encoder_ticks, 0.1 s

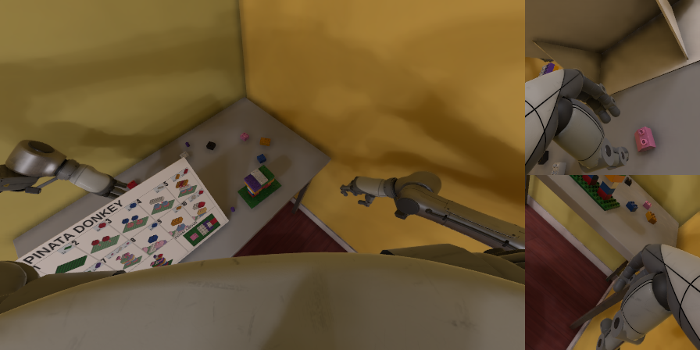R joints -13 71 -29 124 61 -33 -18, 379 -375 27, 0 1 -100, 63 78 1, 25, tips 15 22 123, 17 80 124, 7 47 80, -11 43 71. L joints 47 86 -98 81 -30 58 28, 434 487 86, 17 -8 -98, 43 90 0, 43, tips 14 -21 134, 26 -80 135, 7 -80 135, -11 -43 71. Torso joints 790. Base. Camera 119 -5 712, 50 -4 -87, -7 -100 0
1901,2856,1720,3455,2746,1674,1840,25,15,22,123,17,80,124,7,47,80,-11,43,71,2588,3021,938,2965,1712,2713,2361,43,14,-21,134,26,-80,135,7,-80,135,-11,-43,71,790,0,0,2048

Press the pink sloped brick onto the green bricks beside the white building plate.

1887,2857,1725,3447,2737,1685,1842,26,15,23,123,16,80,123,7,47,80,-11,43,71,2593,2996,937,2928,1679,2762,2297,43,14,-21,134,26,-80,135,7,-80,135,-11,-43,71,790,0,0,2048
